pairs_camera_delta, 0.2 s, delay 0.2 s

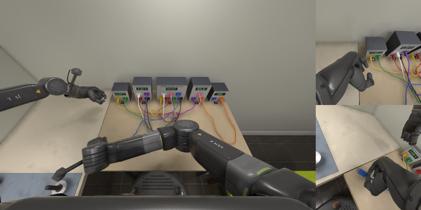R -273 233 525, -9 70 71, -57 -62 54, 0, tips 18 37 106, 19 52 109, 6 44 66, -10 42 58, -22 41 53. L -284 -23 614, 65 58 48, 16 52 -84, 8, tips 18 -30 107, 18 -64 108, 7 -43 74, -10 -40 66, -21 -39 59. Base. Head 0 50. Camera 1384, 0 -61 -79

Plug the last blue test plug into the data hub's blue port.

R: position x=+4 y=-3 z=+0 rotation rx=-0.5 ry=+0.9 rz=+1.8 grip=+1 thumb thumb_x=+2 thumb_y=+14 thumb_z=-8 index index_x=+3 index_y=-14 index_z=-10 middle middle_x=+0 middle_y=+1 middle_z=-2 ring ring_x=+0 ring_y=+0 ring_z=+0 little little_x=+1 little_y=+1 little_z=-1 | L: position x=+0 y=+0 z=+1 thumb thumb_x=+0 thumb_y=+1 thumb_z=+0 index index_x=-1 index_y=-1 index_z=+0 middle middle_x=+0 middle_y=+0 middle_z=-1 ring ring_x=+0 ring_y=+0 ring_z=+0 little little_x=+0 little_y=+0 little_z=+0 | base forward=+0 left=+0 turn_left=+0.0
